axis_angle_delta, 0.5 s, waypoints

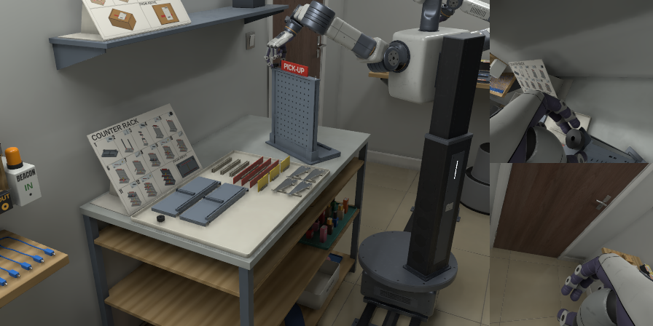R 361 -422 395, 2 3 -100, 100 -4 2, 17, tips 15 31 125, 24 63 125, 6 63 126, -10 40 66, -22 39 59. L 450 460 369, 0 0 -100, -26 -97 0, 31, tips 15 -24 124, 24 -70 126, 6 -70 125, -10 -40 66, -22 -39 59. Base. Camera -1198 1650 791, 78 -48 -40, -53 -85 -2

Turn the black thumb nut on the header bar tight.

right position: 0.0 0.1 0.0; gripper: 1.7; thumb: 0.0 0.0 -0.1; index: 0.0 0.0 0.0; middle: 0.0 0.0 0.0; ring: 0.0 0.0 -0.1; little: 0.0 0.0 0.0
left position: 0.1 0.0 0.0; rotation: 0.01 0.00 1.00 23.4; gripper: 3.1; thumb: 0.0 0.0 0.0; index: 0.0 0.0 0.0; middle: 0.0 -0.1 0.0; ring: 0.0 0.0 0.0; little: 0.0 0.0 0.0
